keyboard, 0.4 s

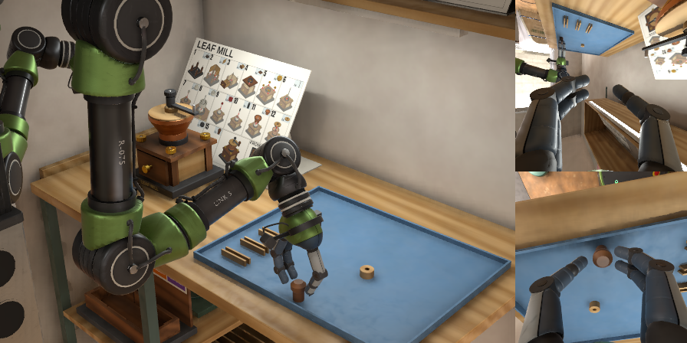R 55 830 1242, -3 100 3, -65 -4 76, 38, tips 0 -28 145, 12 27 146, -12 27 147. L -294 588 1654, 85 41 -32, 37 -6 93, 33, tips 0 26 146, 12 -25 146, -12 -25 146. Base. Camera 880, -1 44 90, 100 3 0

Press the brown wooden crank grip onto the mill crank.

R> f2 x16 thumb 0 7 0 index 0 -6 0 middle 0 -6 0
